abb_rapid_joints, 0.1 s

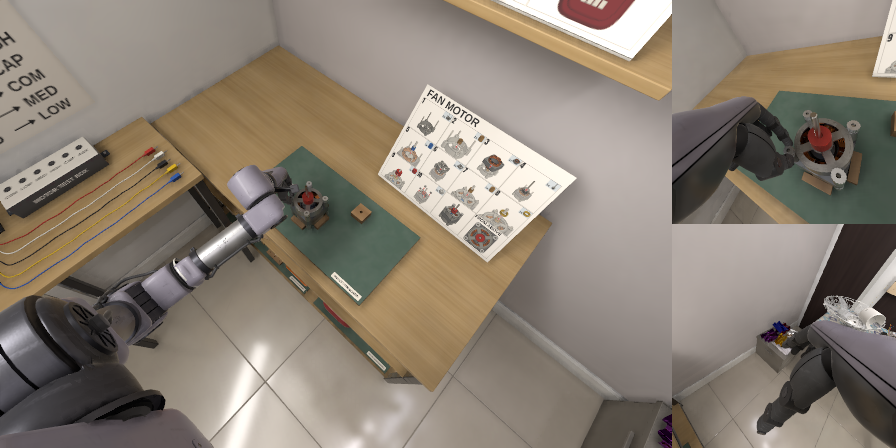R joints -3 7 135 -21 -100 67, 403 -362 247, 31 13 -94, 38 -92 0, 96, tips 15 -12 123, 26 105 124, 5 106 125, -16 106 122, -40 102 103. L joints -7 29 106 6 -71 62, 449 449 102, 11 -19 -98, -67 -74 7, 1, tips 13 -35 124, 21 -59 125, 5 -44 63, -12 -43 56, -28 -40 51. Torso joints 480. Base. Head 43 63. Camera 206 43 833, 33 31 -89, 68 -73 0
T_ROB_R: MoveAbsJ [-2.9,7.0,134.6,-21.3,-100.2,66.6], vmax, fine, tool0;
T_ROB_R: g_MoveTo 96.0;
T_ROB_R: Set_thumb [15.0,-12.0,123.1];
T_ROB_R: Set_index [25.9,105.4,124.4];
T_ROB_R: Set_middle [5.0,106.2,125.3];
T_ROB_R: Set_ring [-16.1,106.2,121.7];
T_ROB_R: Set_little [-39.7,102.0,103.2];
T_ROB_L: MoveAbsJ [-7.0,28.6,106.4,6.2,-70.5,62.4], vmax, fine, tool0;
T_ROB_L: g_MoveTo 1.4;
T_ROB_L: Set_thumb [13.2,-35.1,123.6];
T_ROB_L: Set_index [21.5,-58.7,125.3];
T_ROB_L: Set_middle [5.0,-44.3,63.2];
T_ROB_L: Set_ring [-11.7,-42.6,56.1];
T_ROB_L: Set_little [-27.6,-39.7,51.3];
Set_torso [480.4];
Set_base [0.0,0.0,0.0];
Set_head [43.2,63.1];

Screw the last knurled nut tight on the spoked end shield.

T_ROB_R: MoveAbsJ [-3.0,6.9,134.6,-21.3,-100.1,66.5], vmax, fine, tool0;
T_ROB_L: MoveAbsJ [-7.1,28.9,106.5,6.5,-70.5,62.4], vmax, fine, tool0;
T_ROB_L: g_MoveTo 2.2;
T_ROB_L: Set_thumb [13.0,-34.5,123.4];
T_ROB_L: Set_index [21.4,-59.2,125.0];
T_ROB_L: Set_middle [5.0,-44.3,64.2];
T_ROB_L: Set_ring [-11.7,-42.1,57.4];
T_ROB_L: Set_little [-27.5,-39.2,52.5];
